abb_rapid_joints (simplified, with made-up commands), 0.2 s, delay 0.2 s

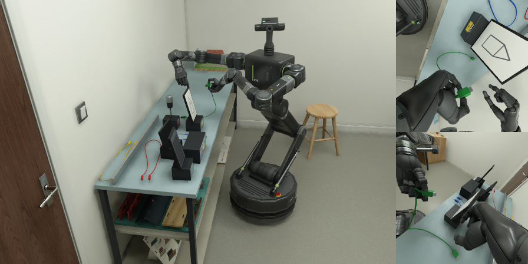R joints 76 82 -58 94 122 -86 -27, 383 -384 255, -27 18 -95, 65 76 -4, 18, tips 15 24 124, 16 69 125, 6 44 74, -10 40 66, -22 39 60. L joints 79 1 -80 114 -129 55 42, 307 -272 271, 21 -97 7, 7 8 99, 5, tips 18 -32 107, 18 -60 108, 6 -44 64, -10 -43 57, -22 -42 51. Torso joints 287. Base. Camera 1840 1257 1078, -60 -64 -47, -71 70 -5
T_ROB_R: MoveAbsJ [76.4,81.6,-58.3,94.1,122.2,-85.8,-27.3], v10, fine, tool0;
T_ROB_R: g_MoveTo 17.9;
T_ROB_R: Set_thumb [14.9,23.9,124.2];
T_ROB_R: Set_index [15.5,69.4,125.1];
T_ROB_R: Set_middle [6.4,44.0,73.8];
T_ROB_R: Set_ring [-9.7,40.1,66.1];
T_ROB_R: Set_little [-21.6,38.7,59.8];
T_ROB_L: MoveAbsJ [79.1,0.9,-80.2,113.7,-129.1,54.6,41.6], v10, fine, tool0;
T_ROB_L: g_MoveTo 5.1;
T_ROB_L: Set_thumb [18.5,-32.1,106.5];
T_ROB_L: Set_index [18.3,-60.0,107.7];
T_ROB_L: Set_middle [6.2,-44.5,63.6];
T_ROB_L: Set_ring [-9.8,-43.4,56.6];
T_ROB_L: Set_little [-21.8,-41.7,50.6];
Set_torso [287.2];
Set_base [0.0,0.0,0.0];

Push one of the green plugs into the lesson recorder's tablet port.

T_ROB_R: MoveAbsJ [68.2,77.8,-61.4,75.9,127.1,-84.2,-36.1], v400, fine, tool0;
T_ROB_R: g_MoveTo 18.2;
T_ROB_R: Set_thumb [15.0,23.2,124.2];
T_ROB_R: Set_index [15.4,69.6,125.1];
T_ROB_R: Set_middle [6.3,44.3,73.4];
T_ROB_R: Set_ring [-9.7,40.1,65.7];
T_ROB_R: Set_little [-21.4,38.6,59.8];
T_ROB_L: g_MoveTo 0.0;
T_ROB_L: Set_thumb [20.4,-56.2,91.1];
T_ROB_L: Set_index [23.4,-35.7,91.2];
T_ROB_L: Set_middle [6.2,-44.5,63.4];
T_ROB_L: Set_ring [-9.8,-43.2,56.2];
T_ROB_L: Set_little [-21.5,-41.7,50.5];
Set_base [0.1,0.2,0.0];
